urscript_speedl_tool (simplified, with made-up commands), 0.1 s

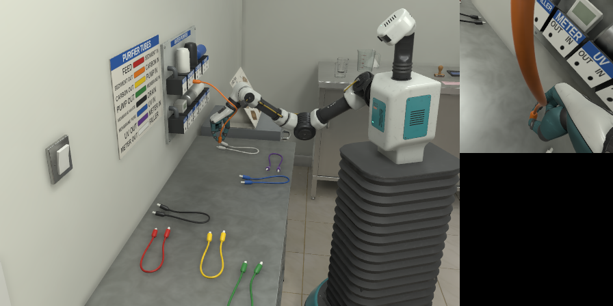R -41 740 1855, 1 100 -4, -97 0 -22, 2, tips 15 35 123, 16 59 124, 6 45 63, -10 42 57, -22 41 51. Base. Camera 1668, 0 40 92, 100 0 0

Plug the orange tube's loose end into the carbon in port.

speedl(in_tool([-0.077, -0.067, -0.102, 0.02, -0.08, -0.09]), a=5)
rq_move(255)
set_thumb([0.000, 0.000, 0.000])
set_index([0.000, 0.000, 0.000])
set_middle([0.000, 0.000, 0.000])
set_ring([0.004, 0.017, -0.008])
set_little([0.000, 0.000, 0.000])
set_base([0.000, 0.000, 0.00])
